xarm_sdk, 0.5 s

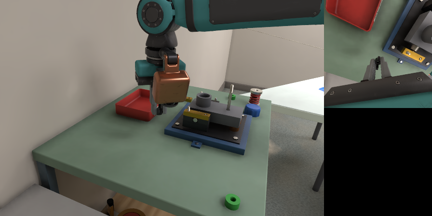R 806 195 933, 0 -1 -100, -59 -81 1, 15. Camera 467 611 1190, 56 -71 -43, -77 -63 4
arm.set_servo_cartesian([806.0, 195.4, 933.2, 179.5, -0.1, -36.3])
arm.set_gripper_position(115)

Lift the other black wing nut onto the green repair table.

arm.set_servo_cartesian([823.7, 225.0, 864.5, 180.0, 0.0, -40.4])
arm.set_gripper_position(53)
